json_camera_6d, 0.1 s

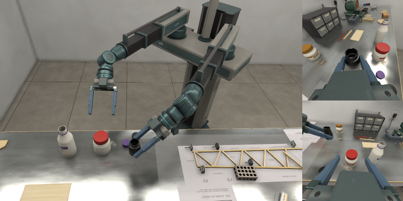R -199 45 869, -1 94 -33, -100 -3 -6, 80. L -62 173 767, -76 65 2, -50 -60 62, 43. Camera 772, 6 -74 -67
{"right": {"position": [-0.199, 0.045, 0.869], "rotation": [0.067, -0.331, -0.941, -0.998, -0.032, -0.060], "gripper": 0.080}, "left": {"position": [-0.062, 0.173, 0.767], "rotation": [-0.421, -0.461, -0.781, -0.500, -0.601, 0.624], "gripper": 0.043}}

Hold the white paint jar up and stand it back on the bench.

{"right": {"position": [-0.199, 0.045, 0.869], "rotation": [0.067, -0.329, -0.942, -0.998, -0.032, -0.059], "gripper": 0.080}, "left": {"position": [-0.062, 0.173, 0.767], "rotation": [-0.421, -0.461, -0.782, -0.500, -0.601, 0.623], "gripper": 0.033}}
